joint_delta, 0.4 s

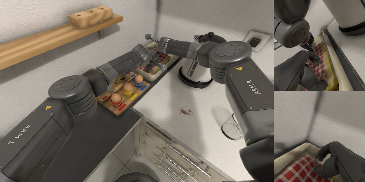R joints 94 24 -119 45 43 -39 106, 791 -317 49, 49 2 -87, 70 -61 38, 19, tips 15 30 124, 24 64 125, 6 64 125, -10 40 66, -21 39 59. L joints 83 -18 -87 34 57 -37 16, 647 -219 29, 31 -5 -95, -67 69 -25, 57, tips 14 -11 124, 24 -83 125, 6 -83 125, -10 -40 66, -21 -39 59. Torso joints 288. Base. Head -11 46. Camera 94 -19 475, 65 -14 -75, -20 -98 1

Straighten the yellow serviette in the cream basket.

Rt500500500i501501500m500500500r500500500l500500499 L501498502496502499497502t501502500i500500500m500500500r500500500l500500500 E500501
